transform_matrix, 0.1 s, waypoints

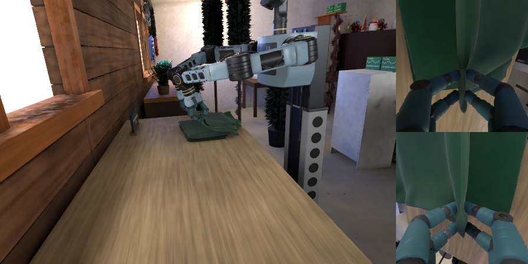R 470 -194 96, -34 -3 -94, 94 6 -34, 2, tips 18 -11 129, 19 8 128, -19 9 128, -19 -11 129. L 457 10 96, -34 -2 -94, -94 -7 34, 3, tips 19 12 129, 19 -8 128, -19 -9 129, -19 10 128. Base. Camera 674 1158 412, -16 -94 -31, -98 19 -6
right matrix: -0.069 0.937 -0.343 0.470 0.998 0.064 -0.028 -0.194 -0.004 -0.344 -0.939 0.096; gripper: 0.002; thumb: 0.018 -0.011 0.129; index: 0.019 0.008 0.128; middle: -0.019 0.009 0.128; ring: -0.019 -0.011 0.129
left matrix: 0.071 -0.937 -0.342 0.457 -0.997 -0.068 -0.021 0.010 -0.004 0.343 -0.939 0.096; gripper: 0.003; thumb: 0.019 0.012 0.129; index: 0.019 -0.008 0.128; middle: -0.019 -0.009 0.129; ring: -0.019 0.010 0.128
base: 0.000 0.000 0.000

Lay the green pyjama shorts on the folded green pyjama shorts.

right matrix: -0.067 0.943 -0.326 0.510 0.998 0.064 -0.019 -0.191 0.003 -0.327 -0.945 0.068; gripper: 0.000; thumb: 0.019 0.006 0.121; index: 0.019 -0.016 0.113; middle: -0.019 -0.016 0.113; ring: -0.019 0.016 0.113
left matrix: 0.070 -0.938 -0.338 0.498 -0.998 -0.066 -0.021 0.013 -0.003 0.339 -0.941 0.068; gripper: 0.000; thumb: 0.019 -0.006 0.120; index: 0.019 0.016 0.114; middle: -0.019 0.015 0.114; ring: -0.019 -0.015 0.113
